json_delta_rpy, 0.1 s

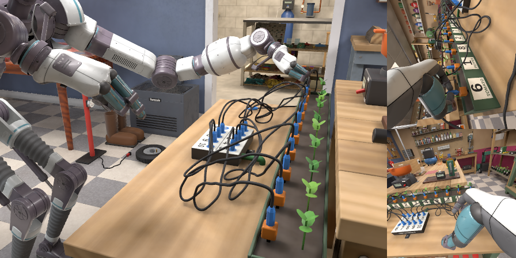R 701 -297 196, 17 62 -76, 97 -25 1, 50, tips 21 9 154, 21 106 155, 9 55 93. L 1030 420 115, 82 13 -55, -23 96 -13, 0, tips 23 -43 134, 27 -68 137, 9 -56 78. Base. Camera 1084 -857 409, -35 86 -37, 93 37 0

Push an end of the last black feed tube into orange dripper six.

{"left": {"position": {"x": 0.0, "y": -0.2, "z": -2.1}, "rotation": {"roll": -1.1, "pitch": 0.1, "yaw": 0.0}, "thumb": {"thumb_x": 0.5, "thumb_y": -6.4, "thumb_z": -5.9}, "index": {"index_x": 0.5, "index_y": 5.8, "index_z": -5.8}}}
